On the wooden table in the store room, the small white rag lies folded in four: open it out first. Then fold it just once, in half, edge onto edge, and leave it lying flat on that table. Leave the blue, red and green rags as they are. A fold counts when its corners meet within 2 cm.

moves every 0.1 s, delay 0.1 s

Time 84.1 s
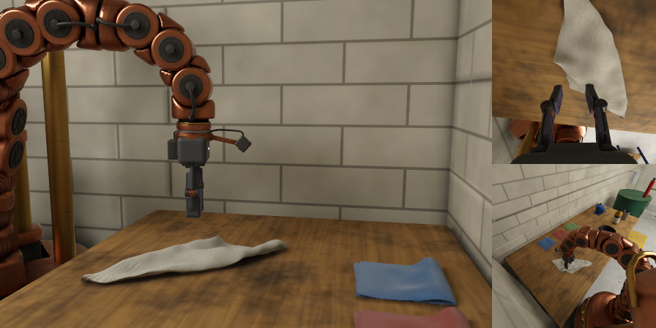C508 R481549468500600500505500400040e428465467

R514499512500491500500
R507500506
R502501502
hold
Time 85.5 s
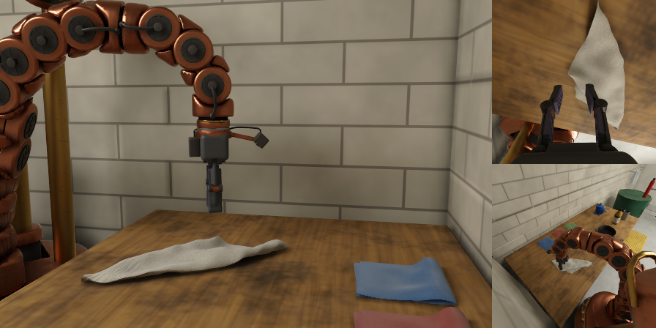C508 R486549473500600500515500401040e431466469

R501523503497510499500
R502529503497512499500e509511507
R501532503498509500500e510513504
R500528502499505500500
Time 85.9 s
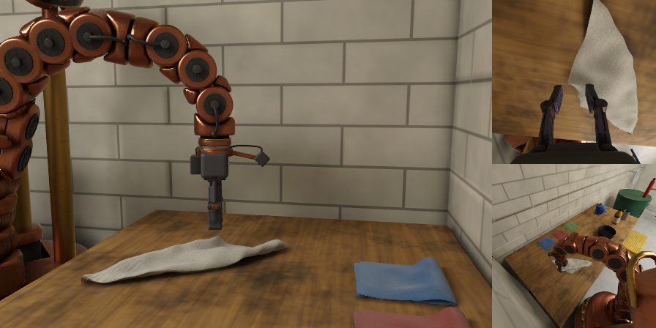C508 R487561474499600496501496400040e435470472

R501519500
R500512499
R499506500
hold
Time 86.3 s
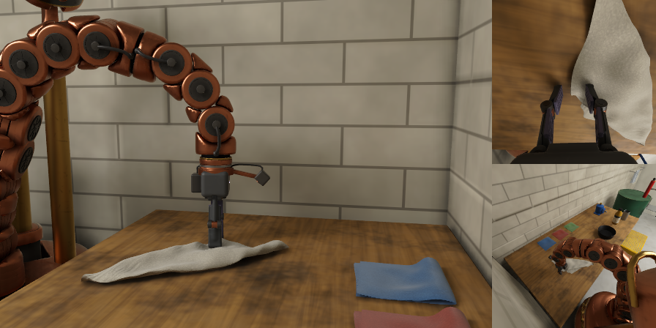C508 R487567474500600496499496400041e437473472

hold
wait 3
R500500498500500500493
R500500496500500500485
R500500495
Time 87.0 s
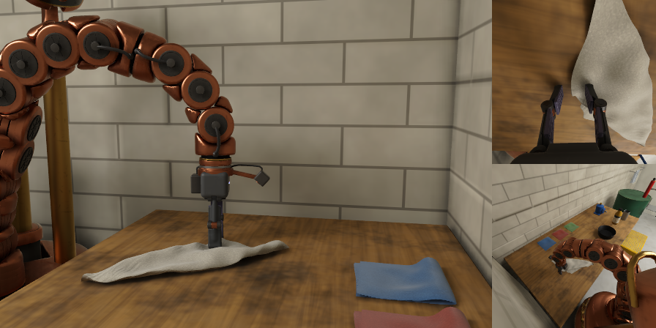C508 R487567473500600495499495400033e436473472

R500500495501500500485
R500501496
R499501496500500500490
R499501495
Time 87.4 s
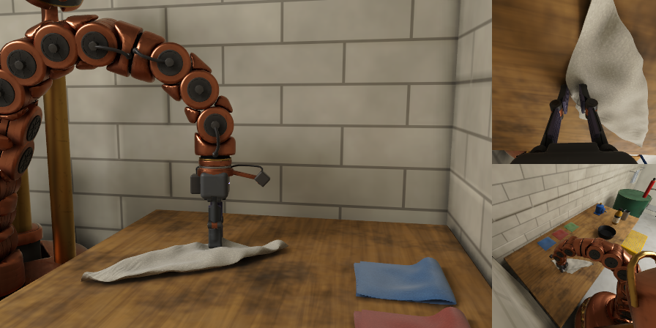C508 R487567471500600495499495400012e436473471

R500501495500500500493
R500501495
R500501495
hold
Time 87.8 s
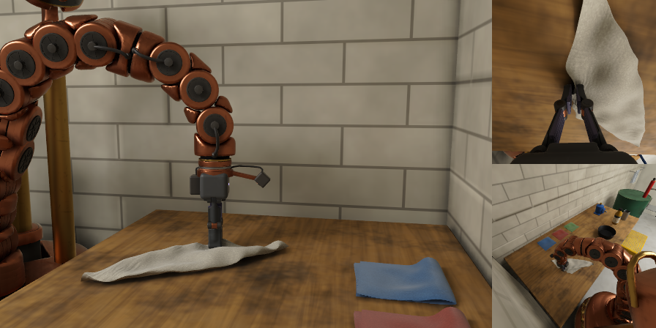C508 R487567469500600496499496400007e436473469

hold
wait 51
R499496499
R499492498
R500489497500500500495
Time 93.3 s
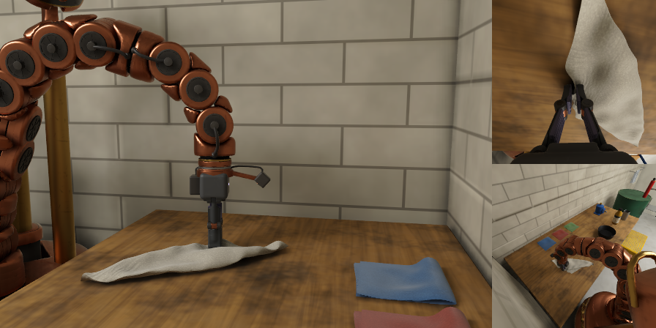C508 R487566469499600496499496400006e436472469

R500489497
R500492498
hold
hold
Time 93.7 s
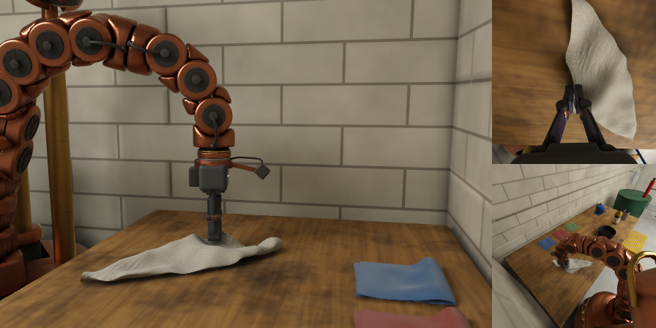C508 R487562468500600496499496400003e435471469

hold
hold
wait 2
R502491494501496500500
R506481488501491500500
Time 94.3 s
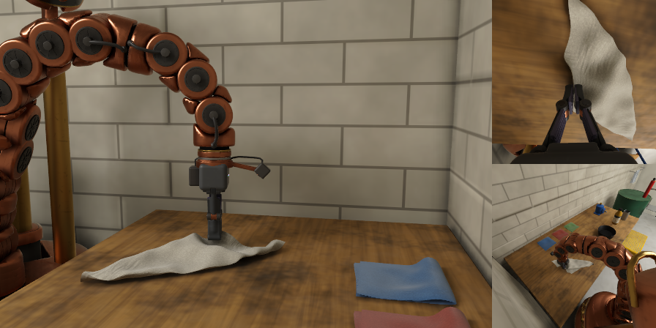C508 R487562468499600496500496400002e435470468

R511476478501484500500
R515478470500478500500
R519486462501474500500
R520496460501471501500
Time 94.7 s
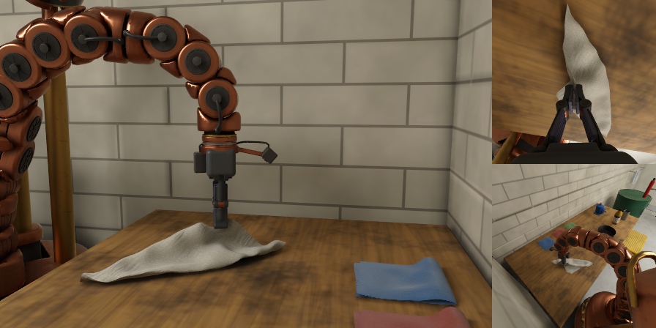C508 R492552457501600498525498403002e437470460

R521508459501471501500
R521515460500472500500
R518523462500476500500
R517526465500482500500
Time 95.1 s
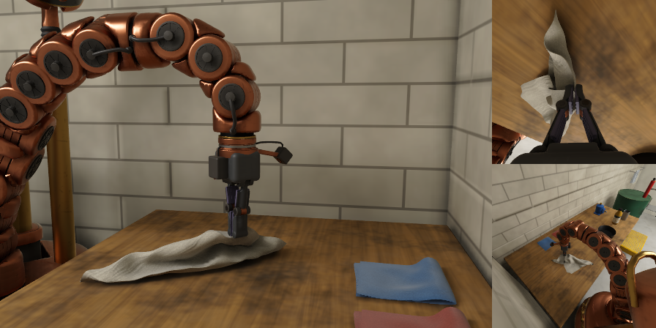C508 R500556440500600500561500421002e446479451

R514523471500489500500
R512518478499495499500
R506510488499498499500
hold
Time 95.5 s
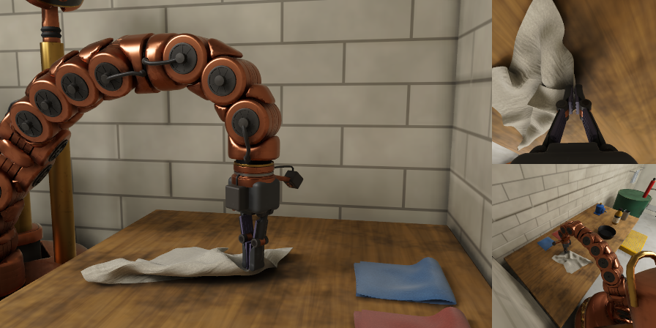C508 R506564429500600501571501429002e452486447

hold
hold
hold
hold
R501501501
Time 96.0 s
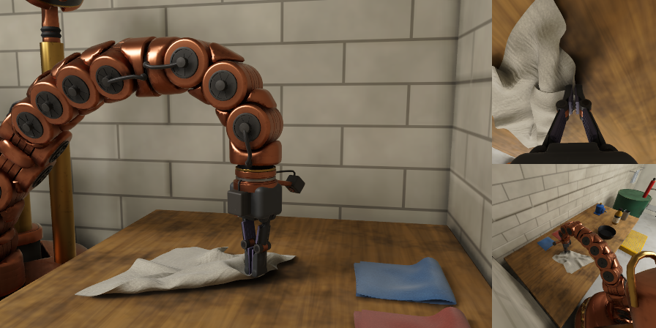C508 R506564429500600500571500430002e452486447

hold
hold
hold
R498494501
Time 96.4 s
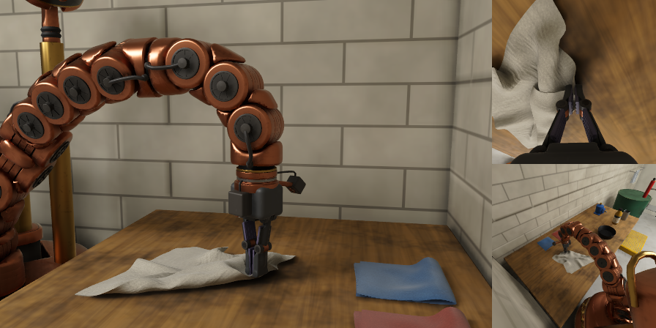C508 R506565429500600500571500430002e452486447

R497486502
R495475504
R495468506
R494462508
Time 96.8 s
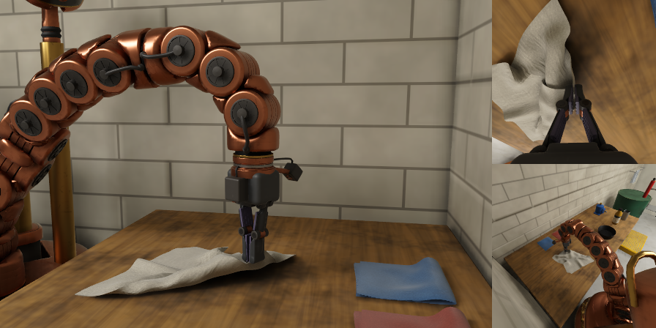C508 R504555431500600500571500430002e449481449

R493461508
R493460508
R492461508e496488512
R493461508e498490513
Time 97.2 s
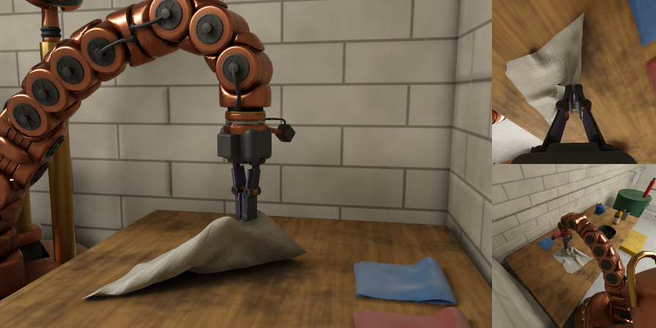C508 R502539434501600500571500430002e446474453

R493465508e498489511
R495473505e500490506
R497482503e500491501
R499491501
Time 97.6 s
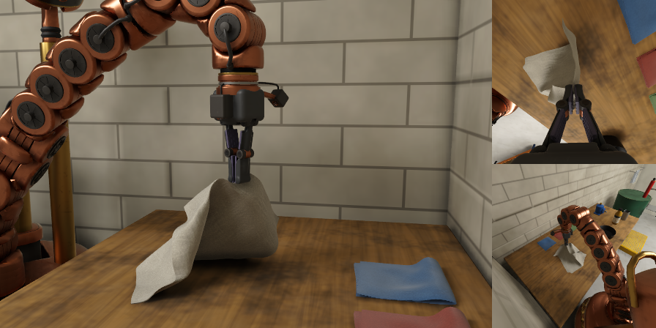C508 R499527437500600500571500430002e445470456

hold
hold
R499500500
hold
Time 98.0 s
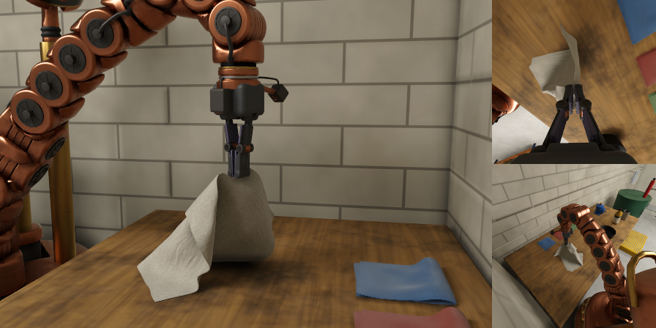C508 R499526437500600500571500430002e445469456

hold
hold
hold
hold
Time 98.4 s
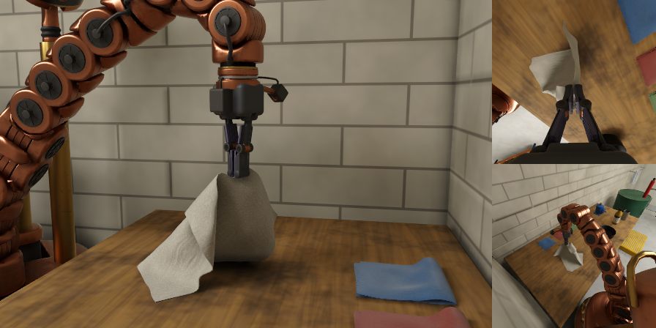C508 R499526437500600500571500430002e445469456

hold
hold
hold
hold
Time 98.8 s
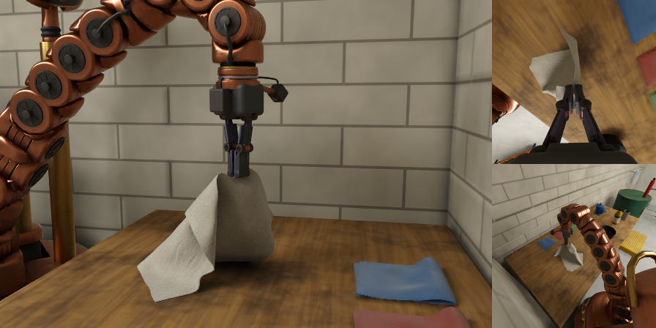C508 R499526437500600500571500430002e445469456

hold
hold
hold
hold
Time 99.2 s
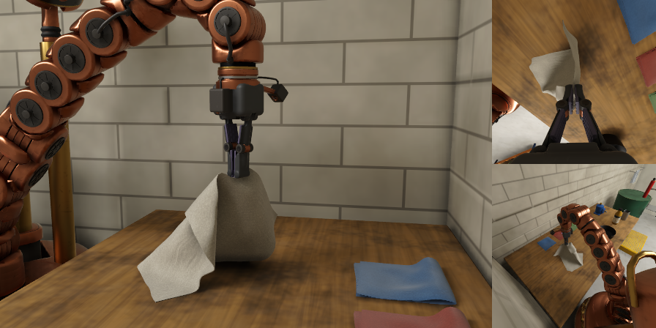C508 R499526437500600500571500430002e445469456

hold
hold
hold
hold
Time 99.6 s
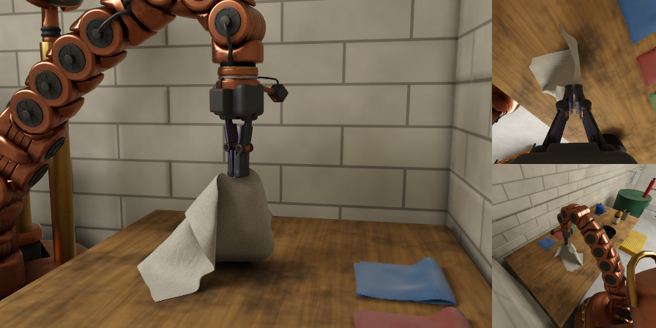C508 R499526437500600500571500430002e445469456

R506505499499497499500
R514511497499494498500
R524518495499490498500
R530523494499488497500
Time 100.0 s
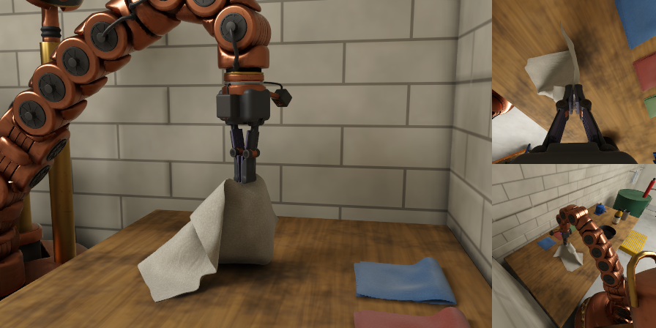C508 R504530436501600500577499436002e450473456

R533528494498486496500
R530529493497486495500
R526530494497487495500
R521530494498489496500
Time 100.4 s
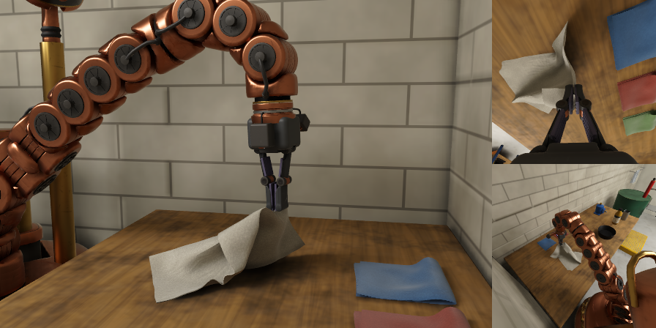C508 R517543433506600497587493452002e459482454

R517529494498490496500
R516530494498490496500
R516529494497489496500
R515530495497489496500
